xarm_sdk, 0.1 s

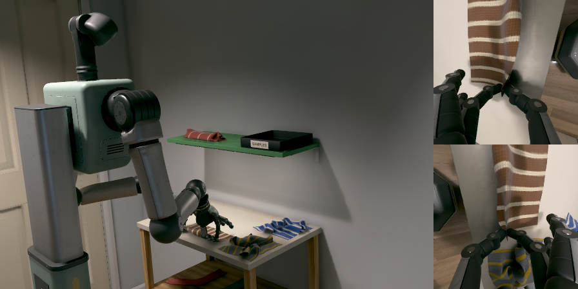R 483 -60 29, 38 6 -92, 92 3 38, 0, tips 0 -8 145, 23 77 145, 0 9 147, -23 78 145. L 484 155 30, 37 -5 -93, -93 -1 -37, 0, tips 0 5 145, 23 -77 145, 0 -12 147, -23 -78 145. Base. Camera -616 -1334 701, 66 73 -18, 74 -67 -6
right.set_servo_cartesian([483.2, -60.1, 29.1, 157.5, -2.4, 93.0])
right.set_gripper_position(0)
right.move_thumb(0.0, -8.3, 144.9)
right.move_index(23.0, 77.4, 145.4)
right.move_middle(0.0, 8.8, 147.4)
right.move_ring(-23.0, 78.0, 145.3)
left.set_servo_cartesian([483.7, 154.6, 29.8, -158.2, -3.1, -90.5])
left.set_gripper_position(0)
left.move_thumb(0.0, 4.9, 145.3)
left.move_index(23.0, -77.2, 145.2)
left.move_middle(0.0, -12.2, 147.4)
left.move_ring(-23.0, -77.9, 144.8)
base.move(0.0, 0.0, 0.0)

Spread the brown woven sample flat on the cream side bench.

right.set_servo_cartesian([482.3, -60.0, 27.7, 157.5, -2.4, 93.0])
right.set_gripper_position(1)
right.move_thumb(0.0, 13.7, 133.3)
right.move_index(23.0, 77.5, 145.5)
right.move_middle(0.0, -24.4, 127.3)
right.move_ring(-23.0, 77.9, 145.4)
left.set_servo_cartesian([482.3, 154.5, 28.3, -158.2, -3.2, -90.5])
left.move_thumb(0.0, -17.2, 132.7)
left.move_index(23.0, -78.1, 145.1)
left.move_middle(0.0, 21.9, 127.4)
left.move_ring(-23.0, -78.0, 145.2)
base.move(0.0, -0.1, 0.0)
